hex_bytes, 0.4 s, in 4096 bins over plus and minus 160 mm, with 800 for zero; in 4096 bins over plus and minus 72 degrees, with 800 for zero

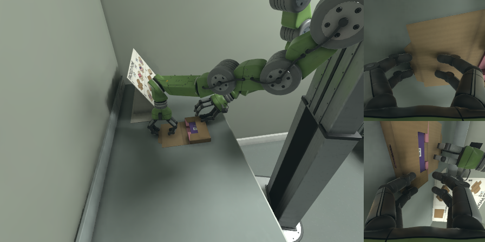R 58 586 773, -82 57 -8, -56 -82 -7, 32, tips 18 -24 147, 18 24 147, -18 24 146, -18 -23 147. L -124 640 706, -1 99 -15, 100 0 -7, 44, tips 18 30 130, 18 -30 130, -18 -31 131, -18 30 130. Base. Camera 643, -3 63 78, 100 5 0

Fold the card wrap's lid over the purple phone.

8038007FB800800800BB28008107F180080080080080080080080080081E82B81C80A8B7801A46800800800800800800800800800800800800800800800
